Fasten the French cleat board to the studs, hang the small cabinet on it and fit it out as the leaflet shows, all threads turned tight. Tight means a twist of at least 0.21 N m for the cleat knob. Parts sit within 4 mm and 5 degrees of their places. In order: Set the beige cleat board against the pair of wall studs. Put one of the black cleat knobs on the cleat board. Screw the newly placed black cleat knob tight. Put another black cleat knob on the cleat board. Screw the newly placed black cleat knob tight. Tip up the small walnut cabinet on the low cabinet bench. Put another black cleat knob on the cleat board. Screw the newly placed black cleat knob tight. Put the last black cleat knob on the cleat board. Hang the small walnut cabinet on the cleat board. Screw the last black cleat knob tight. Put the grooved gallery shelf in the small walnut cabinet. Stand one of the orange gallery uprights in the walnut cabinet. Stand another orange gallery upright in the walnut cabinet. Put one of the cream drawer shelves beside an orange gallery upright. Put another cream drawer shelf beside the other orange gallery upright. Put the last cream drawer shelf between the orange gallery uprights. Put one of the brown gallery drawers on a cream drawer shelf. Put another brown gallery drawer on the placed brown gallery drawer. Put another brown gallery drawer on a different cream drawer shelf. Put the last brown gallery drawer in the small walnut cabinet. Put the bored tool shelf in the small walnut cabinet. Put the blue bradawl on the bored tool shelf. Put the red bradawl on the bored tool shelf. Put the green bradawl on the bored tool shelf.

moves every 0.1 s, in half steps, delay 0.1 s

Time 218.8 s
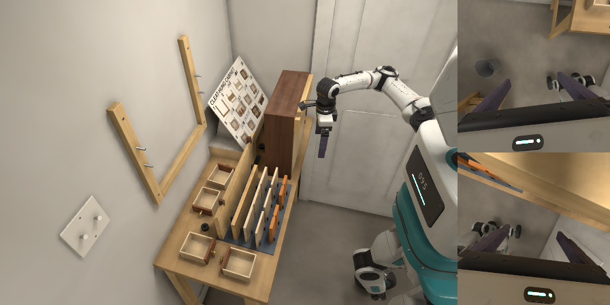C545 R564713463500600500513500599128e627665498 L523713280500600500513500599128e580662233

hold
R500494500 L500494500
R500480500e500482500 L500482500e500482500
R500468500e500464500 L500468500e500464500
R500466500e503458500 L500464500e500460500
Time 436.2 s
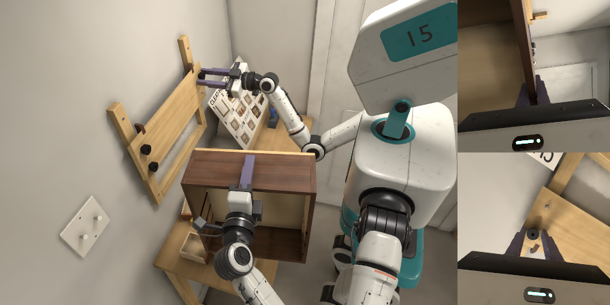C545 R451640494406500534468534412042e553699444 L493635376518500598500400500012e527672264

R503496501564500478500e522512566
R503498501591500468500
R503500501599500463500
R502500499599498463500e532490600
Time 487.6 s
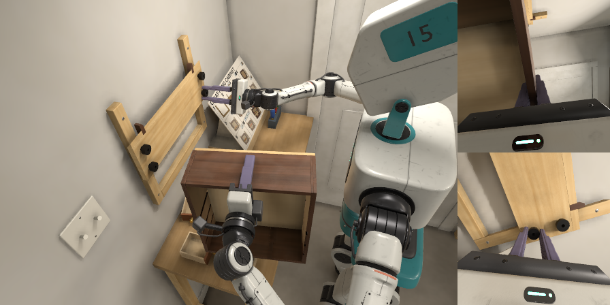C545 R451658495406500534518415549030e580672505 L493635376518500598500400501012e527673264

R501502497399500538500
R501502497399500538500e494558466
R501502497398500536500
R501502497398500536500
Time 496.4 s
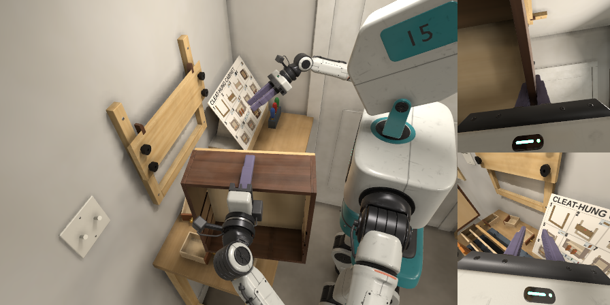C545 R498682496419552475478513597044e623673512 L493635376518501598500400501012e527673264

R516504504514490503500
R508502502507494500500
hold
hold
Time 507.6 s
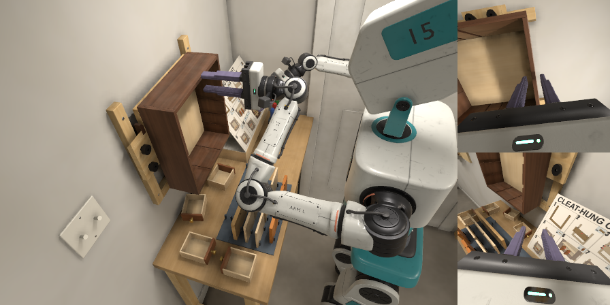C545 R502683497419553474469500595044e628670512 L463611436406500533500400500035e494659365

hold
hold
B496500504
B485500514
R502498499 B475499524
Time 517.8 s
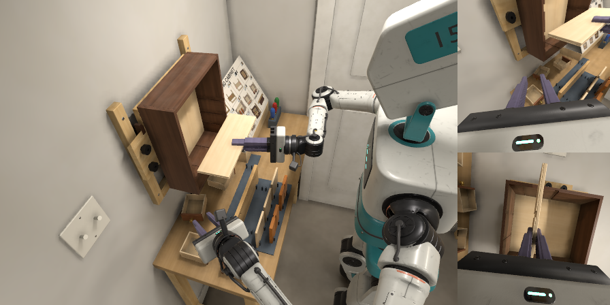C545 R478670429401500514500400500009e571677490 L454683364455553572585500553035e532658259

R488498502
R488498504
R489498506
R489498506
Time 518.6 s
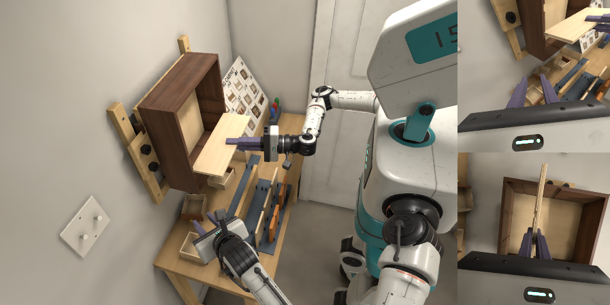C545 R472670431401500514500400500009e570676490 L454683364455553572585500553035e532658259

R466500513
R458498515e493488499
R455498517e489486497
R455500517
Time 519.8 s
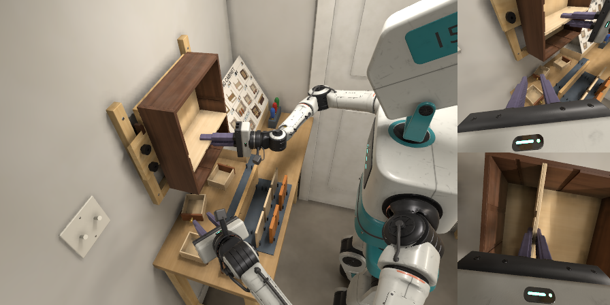C545 R450670439401499514501400500009e565673487 L454683364455553572585500553035e532658259

hold
hold
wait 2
R498500501500500500516 L507508505496502500493
L519516510489504501500
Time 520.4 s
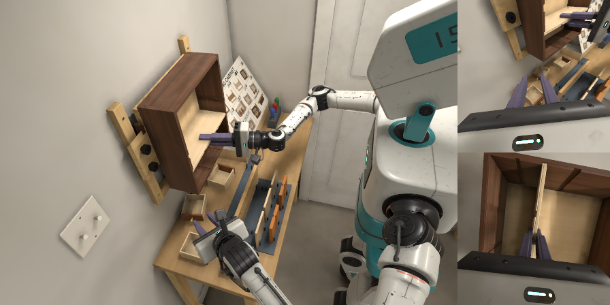C545 R449670439401499514501400500009e565673487 L454683364455553572585500553035e532659259

L535528520479510502500
L548540527469514500500
L559552535462518500500
R502500499 L568558539457522500500e447520550
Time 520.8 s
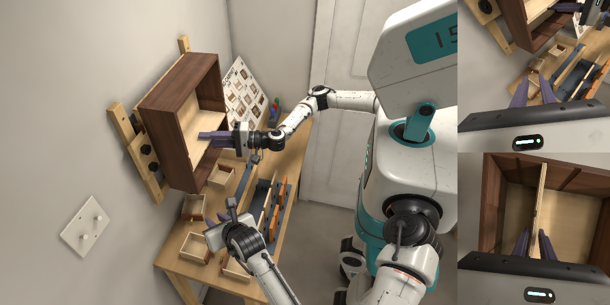C545 R449670439401499514501400500025e565673487 L462690369460565564589510545028e528661262

R509500500 L574558538455526501500
R517500498 L573556537456526498500
R529500496e510496511 L574558538457528495500
R540502495 L574558538458530493500
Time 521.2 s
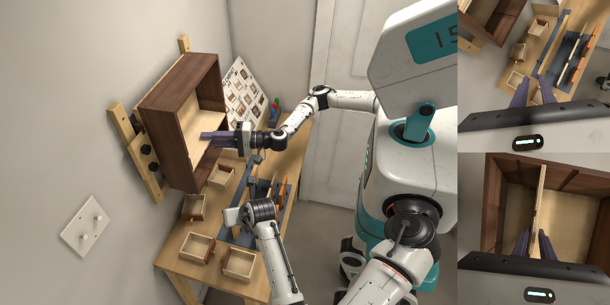C545 R451670439401499514501400500025e566673487 L476702377470582549595520525028e517665274

R549502499497500499500 L576558537460530492500
R556504505492498497500 L576556537460532492500
R556506521481496494500 L574556538460532489500
R551510537471494492500 L573554537464532487500
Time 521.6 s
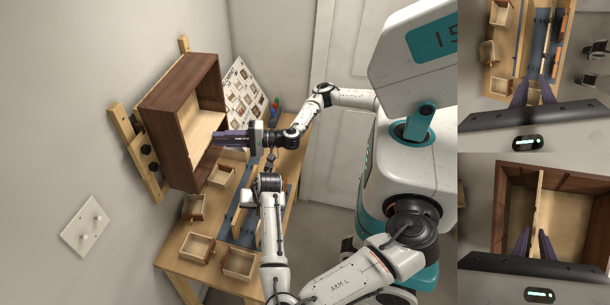C545 R463671439401501513499400504025e571674492 L494716386485596523598517492028e505669294

R545512551460492489500 L566548531469530487500
R544514563452492486500e585478555 L557538527475524486500
R544514567451492483500 L541526519481518490500
R543514570451494483500 L526516511488512495500
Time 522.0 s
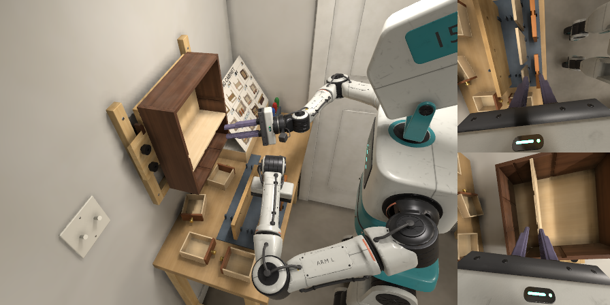C545 R473674451401513505489407534025e587672503 L507725393498600503595503470028e501672316

R543516570450496481500 L512508505
R542516568449496479500 L504504503499500498500
R542514568450498478500
R543514570451500476500
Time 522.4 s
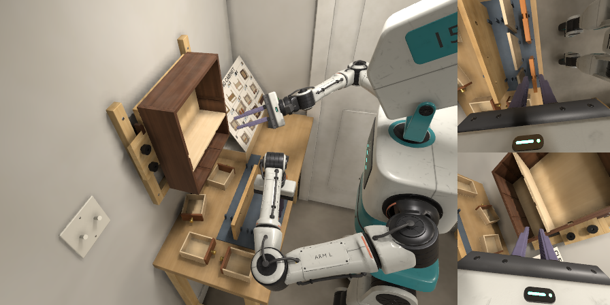C545 R482677467404528494475429566025e608664511 L510727394499600499594500467028e501673321

R543514566456502476500
R541514562457504477500
R539516563458506475500
R540514565459506474500
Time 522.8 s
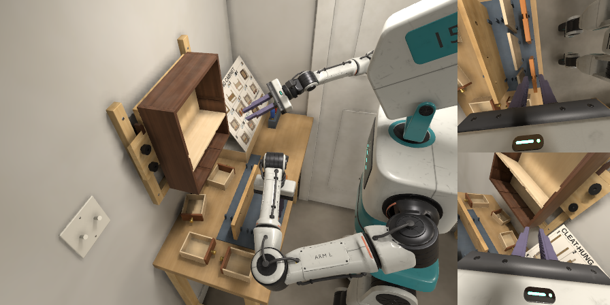C545 R492680481410540485468460586025e623656513 L510727394500600499594500467028e501673321

R539512558460506476500
R536512551463508476500
R530510541469506480500
R521506527479504486500
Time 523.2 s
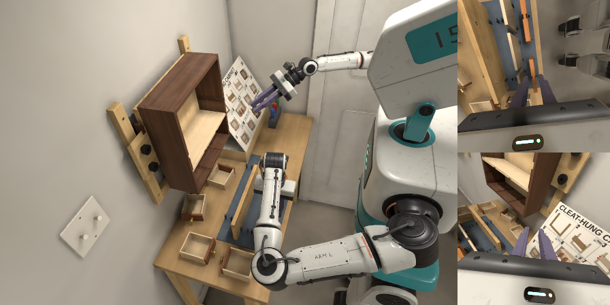C545 R500682494417550477468491594025e630653512 L510727394499600499594500467028e501673321

R512504514489502492500
hold
R501502502499500498500
hold
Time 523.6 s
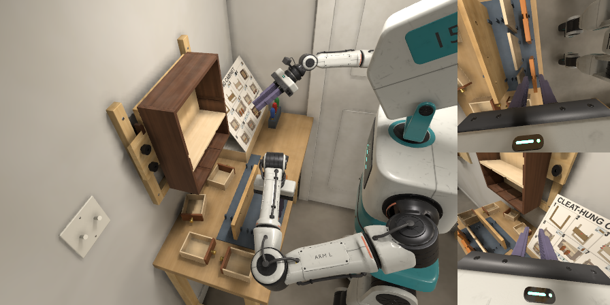C545 R502683497419552474469500595025e632653512 L510727394499600499594500467028e501673321

hold
hold
L500504500
L500512500
L500522500500502500500
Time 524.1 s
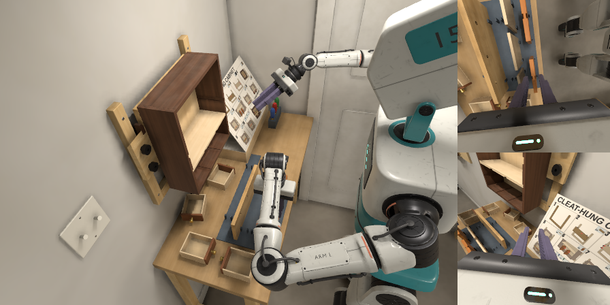C545 R502683497419553474469500595025e631653512 L510727394499600499594500467028e501673321

L500530500
L500536500
L500540500
L498538501
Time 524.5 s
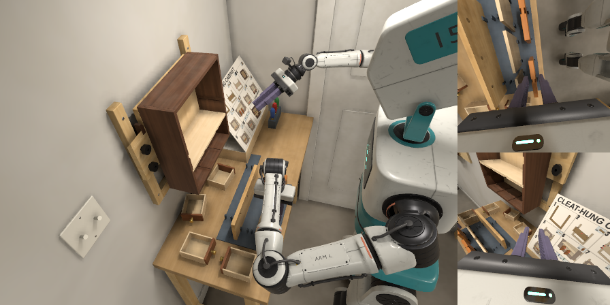C545 R502683497419553474469500595025e631653512 L510733394499600499594500466028e502676320

L500534500
L500524500
L500514500503502501472
L500508500
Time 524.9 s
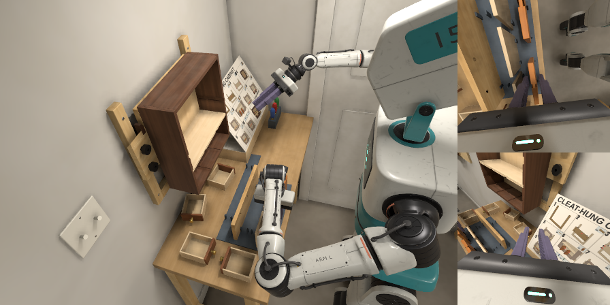C545 R502683497419553474469500595025e631653512 L510741394499600499594500466028e503679320

L500502500500500500500
hold
hold
hold
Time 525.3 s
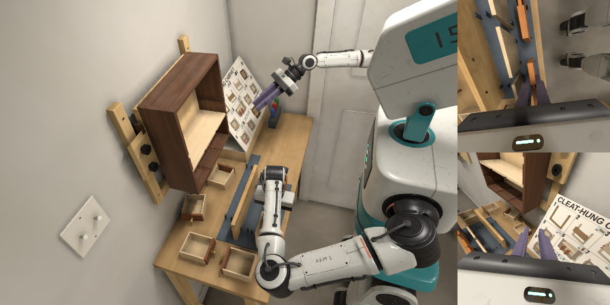C545 R502683497419553474469500595025e631653512 L510741394499600500594501465012e503680319

hold
L500494500
L500488500
L500476500
L500466500
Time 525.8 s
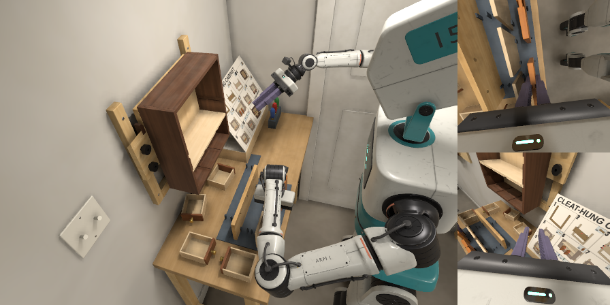C545 R502683497419553474469500595025e631653512 L510740394499600500594501465012e503679319

L499454498500502500500
L497446495501506502500e489468497
L494440489500516504500
L490432485500526504500e485448485
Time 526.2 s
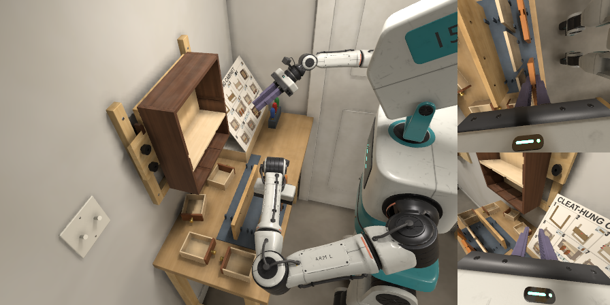C545 R502683497419553474469500595025e631652512 L509729393498600500593502462012e501675319

R500500500 L486426478500534509500e485436476
L484424473501540511500e491440473
L481430476500544513500e493440470
L478436480499546516500e496436471
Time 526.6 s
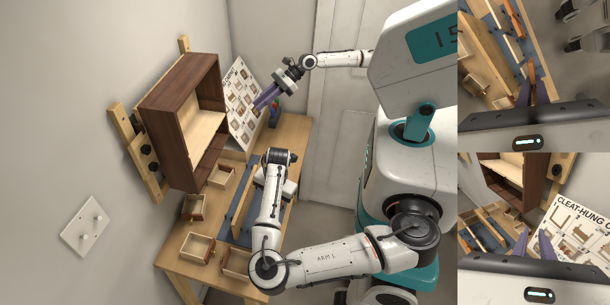C545 R502683497419553474469500595025e631652512 L506714388491600503579508439012e498662315

L476444483499546521500e501446475
L473452487500544522500e504462478
L469460493499540525500
L468468499499538528500
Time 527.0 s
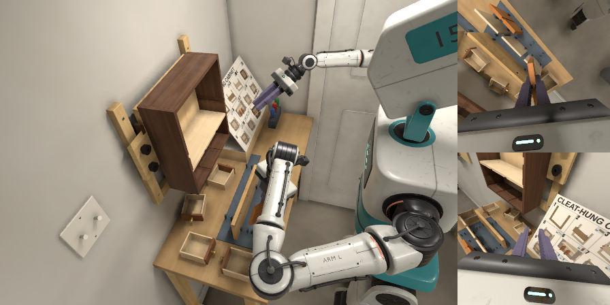C545 R502683497419553474469500595025e631652512 L500702385477597508551519416012e498651309

L469478505496538531500
L467486510497536533500
L468490517498532535500
L467496519497530538500
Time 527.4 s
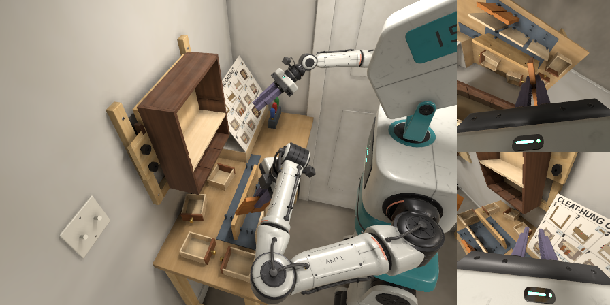C545 R502683497419553474469500595025e631652512 L494698386460591513525525406012e499648306

L466500526496526540500
L466504531496524540500
L468504534495522543500
L470502538496520545500
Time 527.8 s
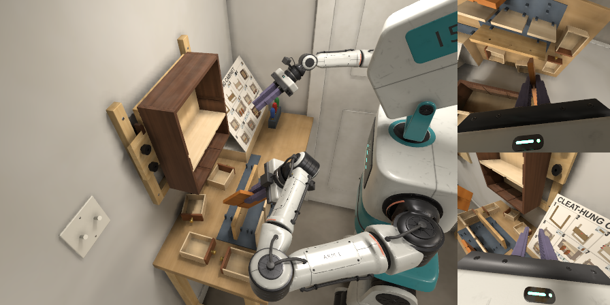C545 R502683497419553474469500595025e631652512 L486698392436574522494524403012e498649308

L472500542497516547500
L474496545497512547500
L477488548500510547500
L482482548500510547500
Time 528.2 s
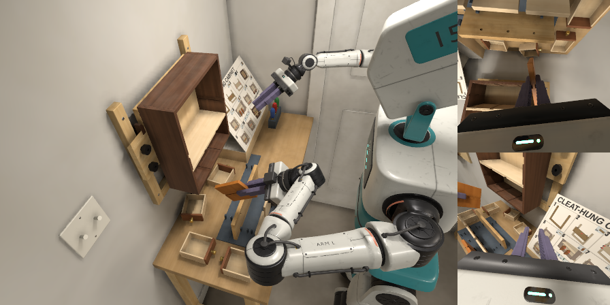C545 R502683497419553474469500595025e631652512 L481698400420552528478517404012e497652317

L485470549500508547500
L488460551500506547500
L491456548501504545500e506506560
L492456540501502538500
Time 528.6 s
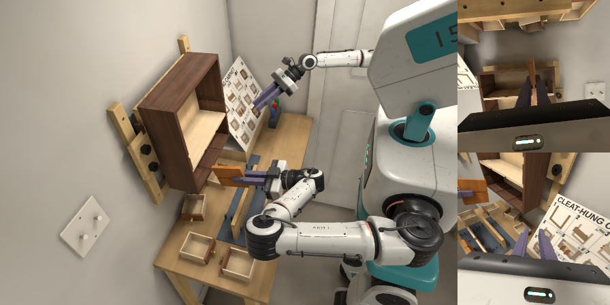C545 R502683497419553474469500595025e631652512 L477691412407517533467505406012e497653331

L491464530501502524500
L490474521501502515500
L492488511
L493496504500500504500
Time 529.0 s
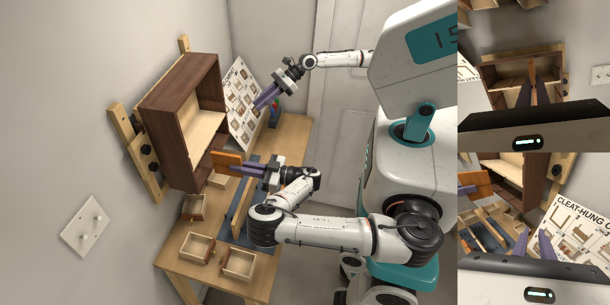C545 R502683497419553474469500595025e631653512 L475684418406501534466500406012e499653339

hold
R500500500 L498500501500500500500
hold
hold
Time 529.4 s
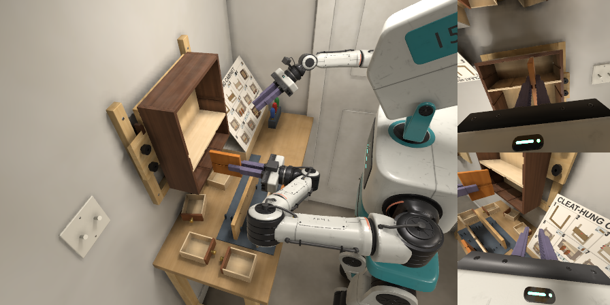C545 R502683497419553474469500595025e631653512 L474684418406500534466500406012e499653339

hold
L496500500
L492500502502500499500
L488498504
L488500504
